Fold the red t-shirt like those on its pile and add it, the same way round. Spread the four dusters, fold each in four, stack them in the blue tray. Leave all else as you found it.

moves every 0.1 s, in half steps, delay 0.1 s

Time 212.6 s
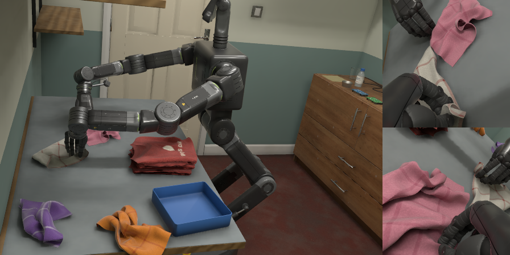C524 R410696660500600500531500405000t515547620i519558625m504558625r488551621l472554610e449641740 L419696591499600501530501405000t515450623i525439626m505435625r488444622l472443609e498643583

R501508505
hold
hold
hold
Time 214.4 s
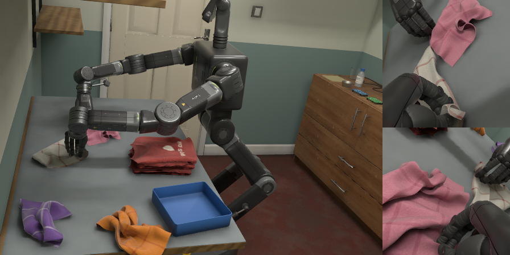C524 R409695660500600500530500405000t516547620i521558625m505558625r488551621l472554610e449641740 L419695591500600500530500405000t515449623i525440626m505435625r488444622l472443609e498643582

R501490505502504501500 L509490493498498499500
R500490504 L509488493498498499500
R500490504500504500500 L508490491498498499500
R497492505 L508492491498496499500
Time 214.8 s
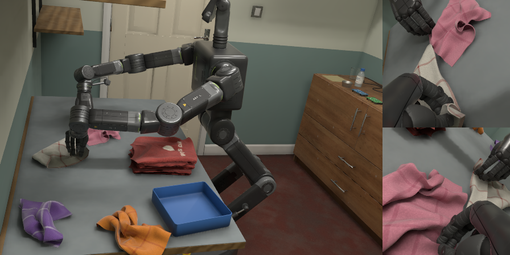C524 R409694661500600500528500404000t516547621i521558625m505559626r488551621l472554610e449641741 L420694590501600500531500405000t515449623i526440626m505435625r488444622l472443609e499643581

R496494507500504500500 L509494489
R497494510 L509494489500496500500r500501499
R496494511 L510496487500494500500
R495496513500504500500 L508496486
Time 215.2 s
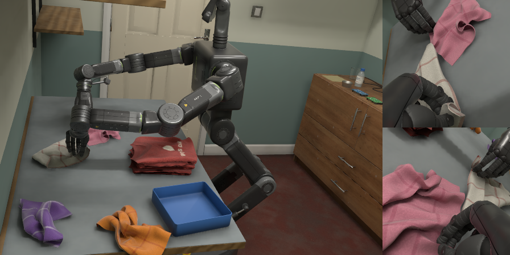C524 R409693661500600500527500404000t516547621i521558625m505561626r488551621l472554610e449640742 L421693588501600500534500406000t515449623i526440626m505434625r487444622l472443609e501643579

R495498513m500484493 L509496485498496499500
R494498515 L509496485498496499500
R494498515503504499500 L510498483498494499500
R493498517 L510498483
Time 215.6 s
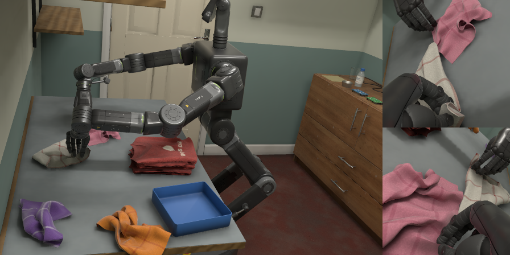C524 R408693662500600500526500403000t516547621i521558625m504564628r488551621l472554610e449640742 L422693586501600500536500407000t514449623i526439626m505434625r487444622l472443609e502643578

R504500500500500500500l501499500 L500498504498500499500i494525489
hold
hold
R498498508502502501500
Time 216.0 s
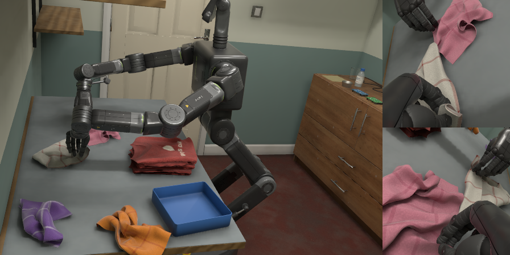C524 R409693661501600499526499404000t515547620i521558625m504563628r488551621l473553610e449641742 L422693587501600500536500407000t511448622i520439626m505433625r487444622l472443609e502643579

Li499526489
L504498498499498502500
hold
hold
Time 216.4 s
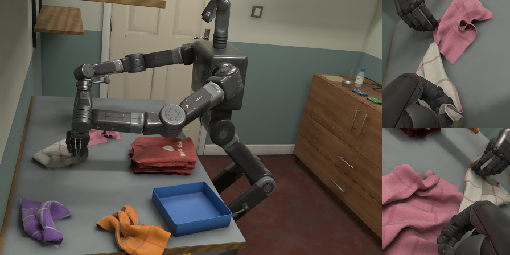C524 R409693661500600500526500403000t515547620i521558625m504563628r488551621l473553610e449640742 L422693587500600500536500407000t513448622i526440626m505433626r487444622l472443609e502644578

hold
hold
L502498497498500499500
hold
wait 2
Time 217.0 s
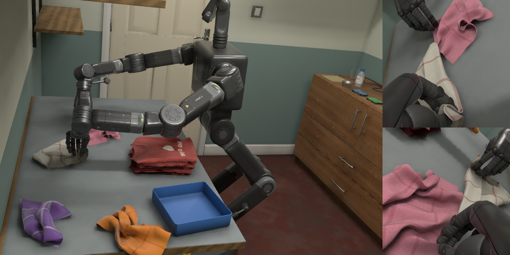C524 R409693661500600500526500403000t515547620i521558625m504563628r488551621l473553610e449640742 L422693587501600500536500407000t513448622i526440626m505433626r487444622l472443609e502644579

hold
R499500509502504501500 L503498495498496499500
R498500511 L503498490
R499500513 L504498489497498501500
R498498515 L505498487
R496500514 L506498485
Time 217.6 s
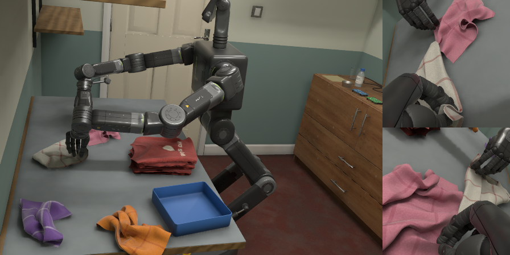C524 R409693661500600500525500403000t515547620i521558625m504564628r488551621l473553610e449640743 L422693586501600500537500407000t513448622i526440626m505433626r487444622l472443609e502644578

R496500514 L507498483
R495500516 L506498482
R497500517 L506498482
R496500519503502499500 L506498482
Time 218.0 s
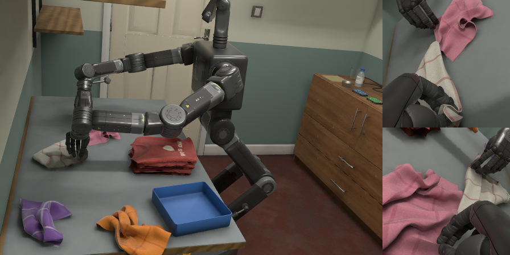C524 R408692662500600499525499403000t515547620i521558625m504567629r488551621l473553610e449641744 L422693585500600500537500407000t512446622i526440626m505432626r487444622l472443609e502643578

R496500519i498478490m501477490 L506498482t508470481
R496500519 L506498482
R496500519 L507498483t509472482
R496502519i496479491 L508498482
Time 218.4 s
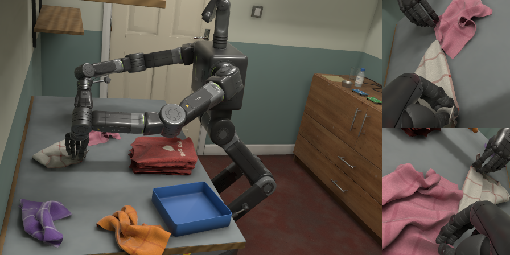C524 R409692663501600499525499403000t515548620i524557625m505569629r488551621l473553610e449641745 L422693583500600501537500407000t511444621i526442626m505430626r488445622l472443609e502643578

R495502520t505525485 L508498479
R495502520 L508498479
R495500520i499479490m500472489 L507498481
R496502519r500499500 L506498482i493522490
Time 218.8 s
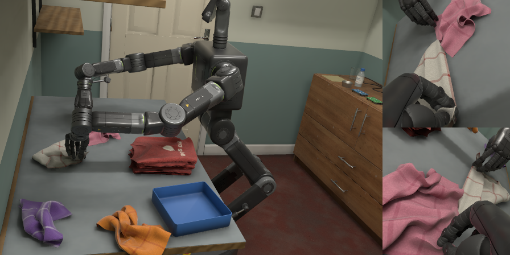C524 R408692664501600499525499403000t510552618i520557625m505572630r488551621l473553610e449641745 L423693581500600501537501407000t511444620i526442626m505429626r488445622l472443609e502642578

R494502518t509520488 L506498485
Rt508516490i499489494r500499500l500499500
Rt504485508i500507504m500493498r500498500l500497500
Rt503487509i500505504m500491498r500496500l500496500 Li494516492
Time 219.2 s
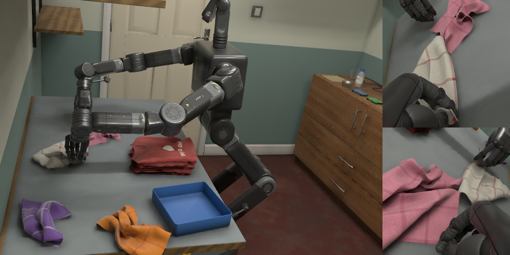C524 R407693666501600501524501403000t512557616i521546621m504560627r488550621l473553610e449641746 L423693579501600500537499407000t511444620i526447624m505430626r488445621l472443609e502642578

Rt503487507m500490498r500501500l500501500
Rt504492503m500495497
R503494499t504490502i500504500m501497497r500505500l499505500 L502490504505500503500
R506490494500498500500t504486503i500508501m501501497r500508500l499508500 L503482506513500505500
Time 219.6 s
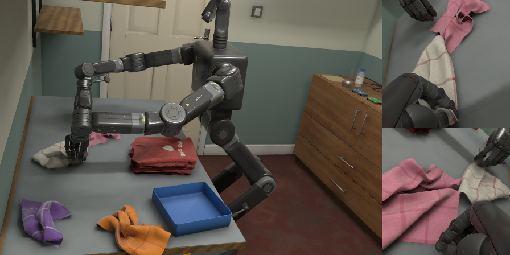C524 R407693666501600501524501403000t511551620i521549624m503557627r488550621l473552610e449641746 L423693579501600500537500407000t510443620i526447624m505430626r488445621l472443609e502642578

R507486488500496500500t503481504i501512502m500505499r500508500l500507500 L504476509518500508500
R507486483497496501500t503481504i501513503m500504499r500509500l500505499 L503472511520498509500
R508486482497496501500l501506500 L503468511524498510500
R508488482499496502500i500502500 L503466511526500511500
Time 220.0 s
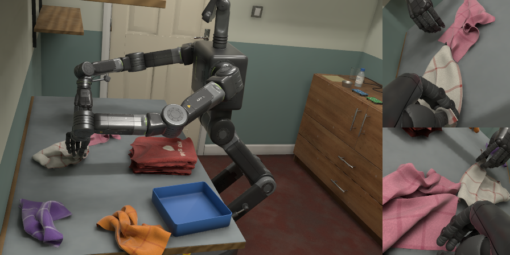C524 R408691663500600500526500404012t514534624i522561626m504561626r488560621l472560609e449640744 L423688581495599512538513408000t510444620i526447624m505430626r488445621l472443609e504643576

R510490478500494500500t501499501i499500499l500503500 L502466513528500512500
R512494477500494500500 L502466515528500512500
R511498474 L502464515528498512500
R512500472 L504464514528498512500
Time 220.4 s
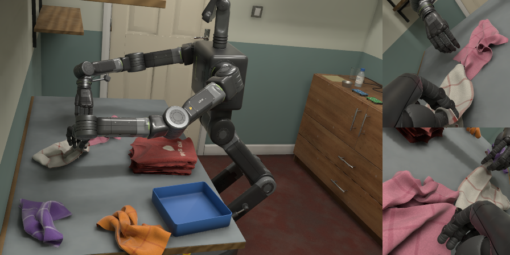C524 R410689658500600500530500405015t515532624i521561625m504561625r488562621l472564609e449639739 L423681584487594532536534413000t510444620i526447624m505430626r488445621l472443609e505645576

R513500470 L504464514528498512500
R513502470 L502466515528498512500
R510504471 L502468515525500513500
R510506471 L504470514523500512500
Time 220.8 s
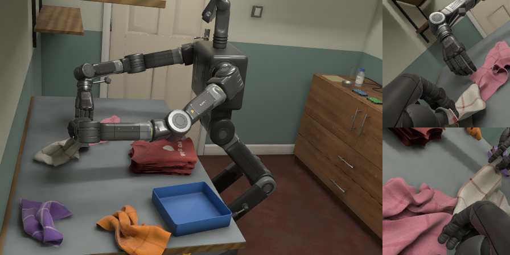C524 R412690652500600500530500405014t515532625i521562625m504561625r488562621l472564609e449639734 L423674587479585549534553422000t510443620i526447624m505430626r488445621l472443609e507647576

R511506474 L502474513523500509500
R510506478 L503476511519498507500
R505504487 L502484508513498505500
R503500495
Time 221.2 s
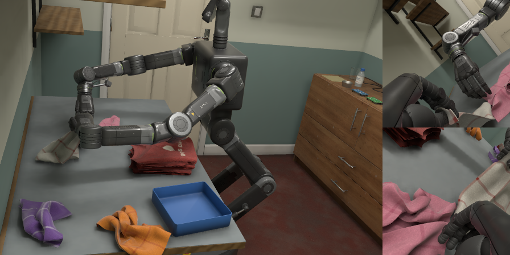C524 R414692646500600500530500405014t515532625i521562625m504561625r488562621l472564609e450640729 L423669589474575561530566431000t510443620i525447624m505430626r488445621l472443609e507649577

hold
hold
hold
R502504504
R502510504
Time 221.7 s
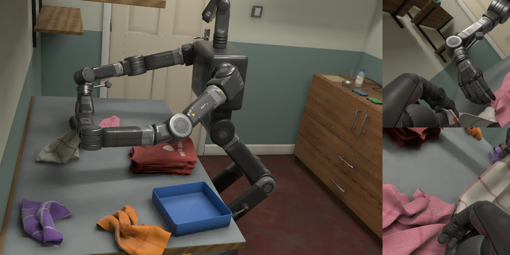C524 R414692646500600500530500405014t515532625i521562625m504561625r488562621l472564609e450640729 L423669589473574561530567432000t510443620i525447624m505430626r488445621l472443609e507650577

R502514504
R502512501497500501500
R502506501
hold
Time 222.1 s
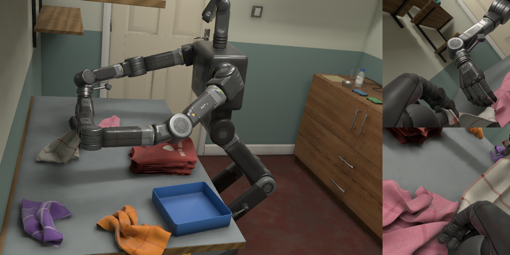C524 R414695646500600499530499405014t515532625i521562625m504561625r488562621l472564609e451642729 L423669589473574561530567432000t510443620i525447624m505430626r488445621l472443609e507649577

hold
R502500504
R502504504
R502510501
R502512501
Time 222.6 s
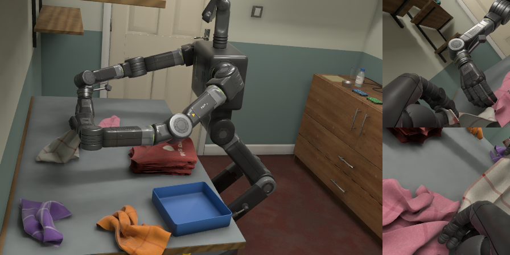C524 R414696646500600499530499405014t515532625i521562625m504561625r488562621l472564609e451642729 L423669589473574561530567432000t510443620i525447624m505430626r488445621l472443609e507649577

R503516502
R502520504
R501524503t500501500
R501528503
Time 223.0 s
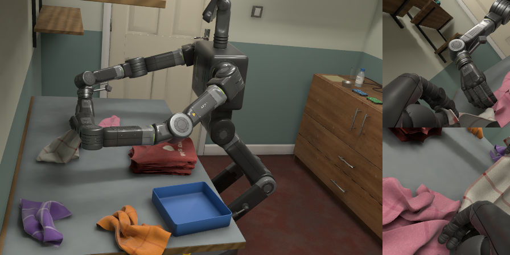C524 R414696646499600499530499405015t515532625i521561625m504561625r488562621l472564609e451642728 L423669589473574561530567432000t510443620i525447624m505430626r488445621l472443609e507649577

R502530504 L499498502
hold
R502530504t499502500
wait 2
L500498500
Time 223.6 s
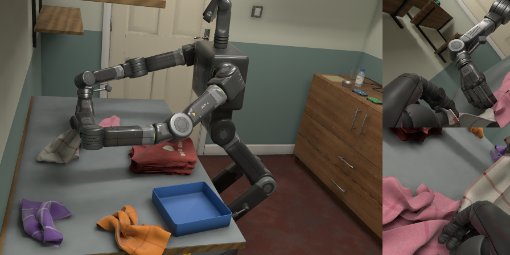C524 R414696646499600499530499405015t515531624i521561625m504561625r488562621l472564609e451642728 L423669590473574561530567432000t510443620i525447624m505430626r488445621l472443609e507649577

Ri500500501 L502494497
L504492493
Rt499503500 L505492491500498500500
L504492493
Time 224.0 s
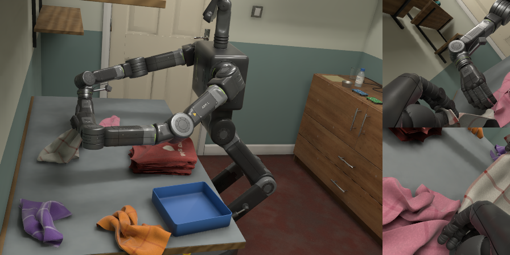C524 R414696645499600499530499405015t515531625i521560626m504561625r488562621l472564609e451642728 L424668588473574561530567432000t510443620i525447624m505430626r488445621l472443609e508649576

L504492493500498500500
Rt498504499 L504492493
L504494493500498500500
Ri501501500 L506494494
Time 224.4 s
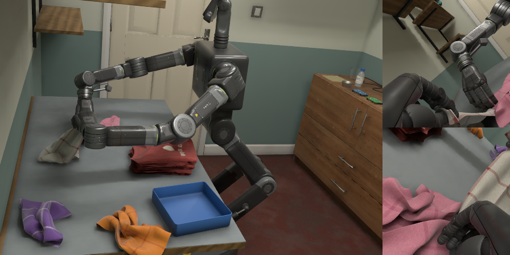C524 R414696646499600499530499405015t515531625i521560626m504561625r488562621l472564609e451642728 L426666587472574561531567433000t510443620i525447624m505430626r488445621l472443609e510650575

L506492494500498500500
Rt498505499i501502500 L504492493
L504492493500498500500
L505492491e513494489
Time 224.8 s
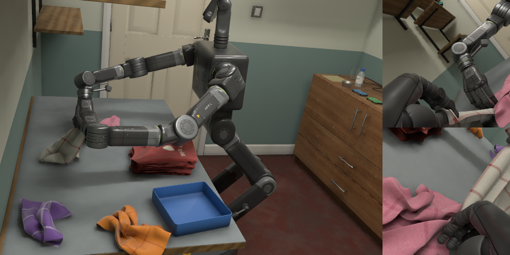C524 R414696646499600499530499405015t516531624i521561625m504561625r488562621l472564609e451642728 L427665585471574560532567433000t510443620i525447624m505430626r488445621l472443609e512650574

Ri500501500 L505492491500498500500
Rt497505499 L505492491500498500500
L505492491500498500500
L506490490
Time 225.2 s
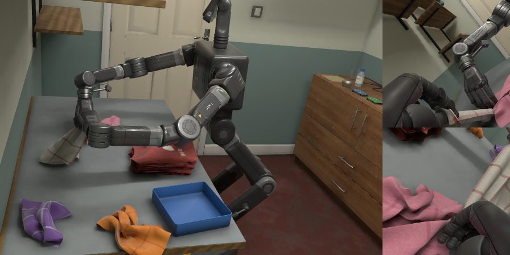C524 R414696646499600499530499405015t516531624i521562625m504562625r488562621l472564609e451643728 L428664584470575560532567433000t510443620i525447624m505430626r488445621l472443609e514649572

L506488490500498500500
Rt497506499 L507488488500496500500
L507488488
Ri499499500m500498500 L508488486
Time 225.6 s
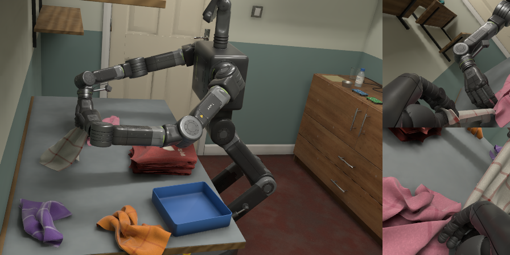C524 R414696646499600498530499405016t516531625i521562625m504563625r488562621l472564609e451643728 L429663583470575559534566433000t510443620i525447624m505430626r488445621l472443609e515649571

L506486485502496501500
Rt497507498m500498500 L507484483
L507484483
Ri500497500 L507484483
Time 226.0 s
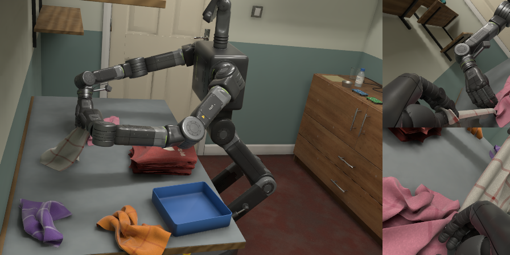C524 R414696646499600498530498405015t515533624i520564626m504561625r488562621l472564609e451643728 L431662582470575559534566433000t510443620i525447624m505430627r488445621l472443609e517649570

Rt497505499i501496500 L508484482502496501500
R501532505i501495499 L509484480
Ri501495499 L509482480t510474483
Rt498503499i500494498 L509480480501496503500
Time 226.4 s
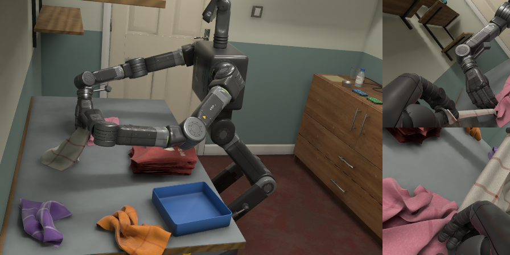C524 R414696645500600497530497405013t514535624i521565626m504561625r488562621l472564609e451643728 L432661581470575559535566434000t510443620i526447624m505430627r488445621l472443609e519649569

Ri500492498 L510478478
Rt499501500m501500501 L510478478
R502534513t499500500i499490498 L509478480502496501500
Rt500499500i499489498 L507480481
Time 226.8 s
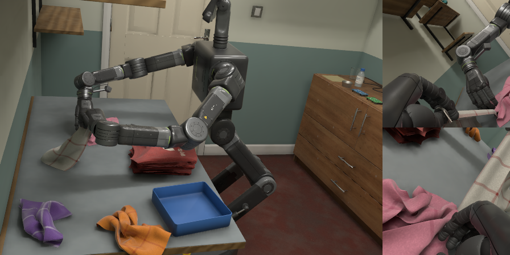C524 R414696644500600496530496405013t513536624i522566626m505561626r488562621l472564609e451643727 L433660579469575558536566434000t510441619i525448624m505429628r488445621l472443609e520649568

Ri499488497
Rt500498501i499487497m499500500
Rt501498501i500486497
Rt501497501m499501500
Rt502497501i500485496
Rt502496501m500501500
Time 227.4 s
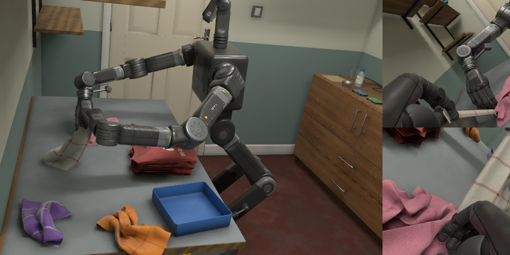C524 R414696644500600495530495405013t514534624i522565627m504561625r488562621l472564609e451643727 L433660579470575558536566434000t510441619i525448624m505428628r488445621l472443609e520649568

R501538517i499485495 L504482486
R501540517t502496501i499484495
R500542519t502496501i499484494m500502500
Ri499484494
R500544519t503496501i499483494
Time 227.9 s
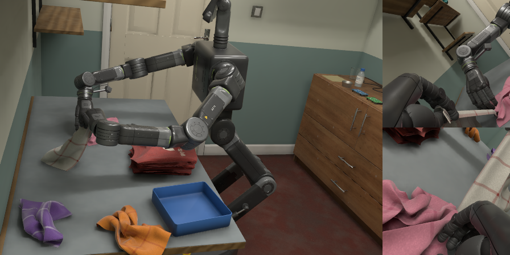C524 R414696644500600496530496405012t514534624i522561625m504561625r488562621l472564609e452643727 L434660579469575558536566434000t510441619i525448624m505428628r488445621l472443609e520649568

Rt503495502
Rt502499501i499495499r500496500l500496500
Rt502505499i499499499m500499500r500495500
Rt502508498i499498500m500498500r500495500l500496500
